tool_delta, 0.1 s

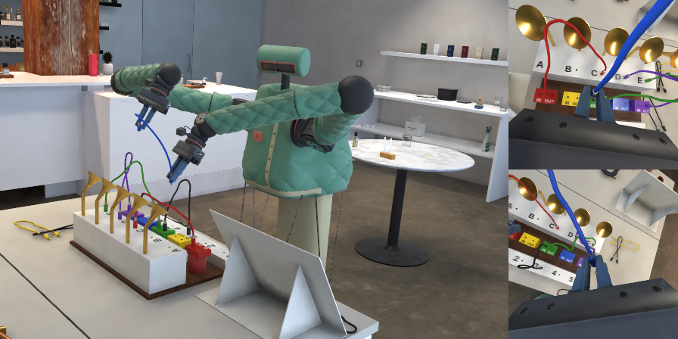R -379 351 1931, -40 84 -38, -92 -34 21, 12. L -239 485 1753, -49 80 -35, -61 -3 79, 12. Base. Camera 780, 2 25 97, 100 -6 0

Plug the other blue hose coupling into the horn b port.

R514479522499501502488 L481470536505502496488
